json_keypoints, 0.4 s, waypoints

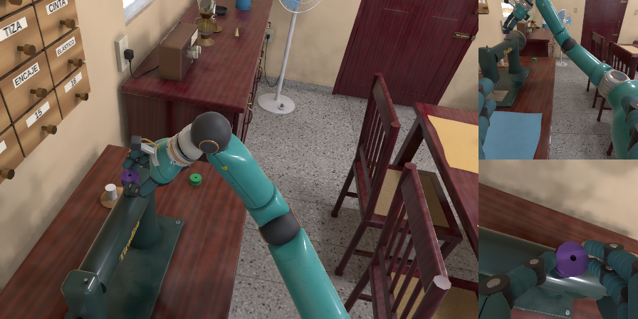R 641 -465 271, 69 -6 -72, 24 -92 31, 28, tips 0 -10 145, 12 34 147, -12 37 151. L 371 107 273, 0 -99 -15, -100 0 -2, 126, tips 0 75 145, 12 -74 147, -12 -74 147. Camera 396 41 803, 4 -77 -64, -98 -15 11
{"right": {"points": [557.6, -457.4, 357.1, 635.0, -442.6, 263.4, 646.7, -486.8, 278.4], "thumb": [0.0, -9.6, 144.8], "index": [11.5, 34.1, 146.6], "middle": [-11.5, 37.1, 151.1]}, "left": {"points": [370.4, 225.3, 291.1, 297.9, 106.6, 271.3, 444.0, 106.7, 274.5], "thumb": [0.0, 75.2, 145.4], "index": [11.5, -74.1, 146.5], "middle": [-11.5, -74.1, 146.5]}}

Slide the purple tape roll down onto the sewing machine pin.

{"right": {"points": [558.2, -457.7, 336.1, 637.4, -449.7, 244.7, 645.4, -480.2, 255.1], "thumb": [0.0, -0.8, 141.0], "index": [11.5, 34.2, 146.5], "middle": [-11.5, 23.3, 148.7]}, "left": {"points": [370.4, 225.6, 291.2, 297.8, 106.9, 271.4, 443.9, 107.0, 274.5]}}
